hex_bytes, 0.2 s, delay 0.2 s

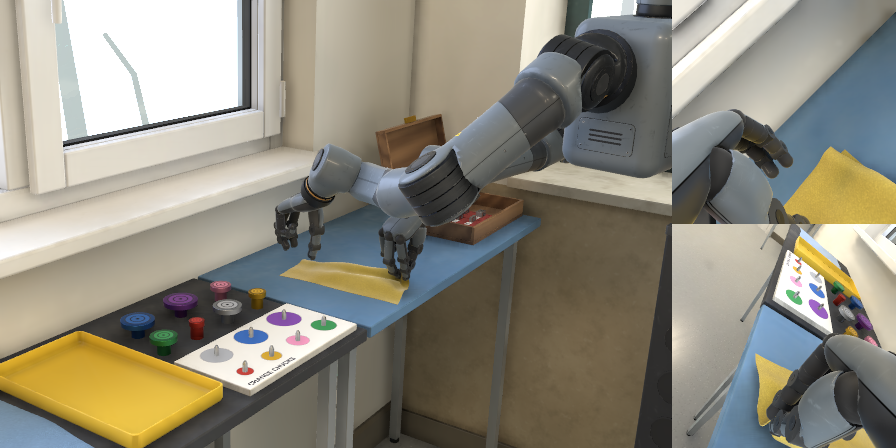R 148 585 1556, -1 100 0, -73 -1 -68, 0, tips 15 38 124, 23 46 123, 6 49 125, -14 43 56. L -52 559 1616, -1 100 6, 68 5 -73, 48, tips 17 -14 124, 26 -79 125, 6 -79 125, -13 -40 67. Base. Camera 618, 1 30 95, 100 -3 0

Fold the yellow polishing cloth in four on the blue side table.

800800800800800800FFF8008008008008008008008008008008008007E78098267E67BF6AD7F3800800800800800800800800800800800800800800800
